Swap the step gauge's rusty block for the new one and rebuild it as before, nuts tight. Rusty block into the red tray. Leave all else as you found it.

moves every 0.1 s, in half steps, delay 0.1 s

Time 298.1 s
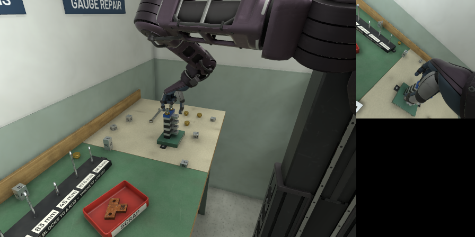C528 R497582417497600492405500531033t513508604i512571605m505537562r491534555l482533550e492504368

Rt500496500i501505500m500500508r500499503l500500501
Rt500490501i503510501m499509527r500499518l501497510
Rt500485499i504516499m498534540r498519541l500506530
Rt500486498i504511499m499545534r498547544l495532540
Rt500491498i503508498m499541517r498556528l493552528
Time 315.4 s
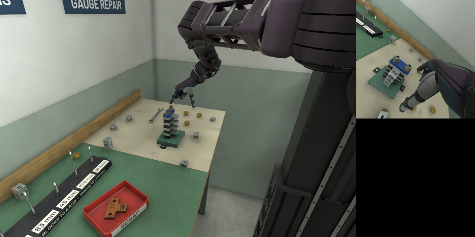C528 R507587444497600492405500531061t512490603i513589604m505537564r491534559l482532554e515509389

R502494498500496500500t500516501i499489501r500500497l500501497
R501488496502488500500
R501480496504480499500t500514501i500487501
R501474496504474499500t500511500i500487500
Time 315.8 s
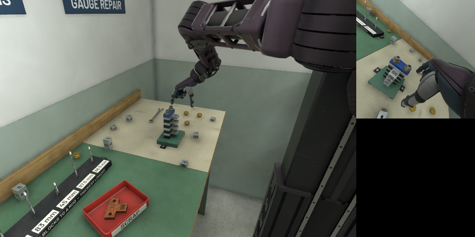C528 R507586444498600492404500527042t513503605i512579605m505537562r491533556l482533550e515509389

R495474495504468501500t500514500i500487500
R487482492504466501500t500513500i500488500
R478492487504464501500t500507500i500492500
R471498484504462499500r500500499l500500499
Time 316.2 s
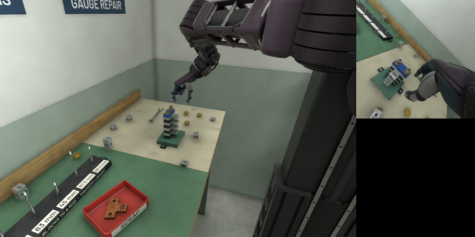C528 R505583443499600495400499507021t513517605i512564605m505537562r491533556l482533550e516509390

R467500483506462499500t500501500i500496500l500499500
R467500483506462501500e507508505
R469500485506462501500t501506499i501493499m500500499r500500499l501500499e511508508
R474500488504464501500t500502500i500498500m501500500r500501500l501500500e520508509
